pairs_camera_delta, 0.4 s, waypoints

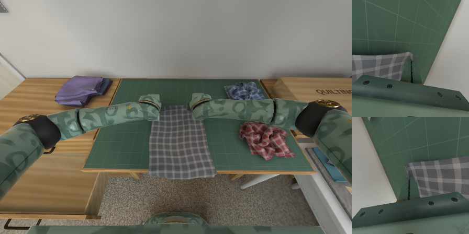R 93 -54 652, 1 -11 99, 0 99 11, 2. L -91 -50 653, 1 -10 99, 1 -99 -10, 2. Base. Head 0 52. Camera 1323, 0 -62 -78

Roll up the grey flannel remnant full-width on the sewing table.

R: position x=+0 y=-20 z=+33 rotation rx=+5.6 ry=-0.3 rz=+0.2 grip=-2 | L: position x=+1 y=-19 z=+32 rotation rx=+5.9 ry=+0.0 rz=-0.1 grip=-2 | base forward=+0 left=+0 turn_left=+0.0 | head pan=+0.0 tilt=+0.1
